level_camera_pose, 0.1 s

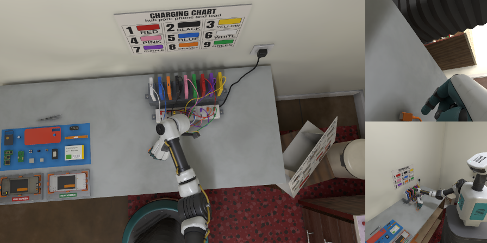R -124 1231 80, -46 88 8, -19 -1 -98, 10, tips 15 29 124, 15 65 126, 6 43 74, -10 40 66, -22 39 60. Base. Camera 2091, -1 99 17, 100 1 0
R469808270454588508481499402010t500500500i500500500m500500500r500500500l500500500 B500500500

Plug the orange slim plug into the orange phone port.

R469811270453588508482499402010
